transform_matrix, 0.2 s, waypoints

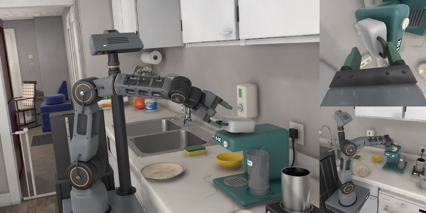R 271 479 282, 0 81 -59, 1 -59 -81, 66. Camera 1369 -76 550, -94 28 -18, 30 95 -7
matrix: 1.000 0.007 -0.002 0.271 0.005 -0.588 0.809 0.479 0.005 -0.809 -0.588 0.282; gripper: 0.066

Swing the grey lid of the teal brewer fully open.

matrix: 1.000 0.002 -0.005 0.271 0.005 -0.580 0.815 0.489 -0.002 -0.815 -0.580 0.307
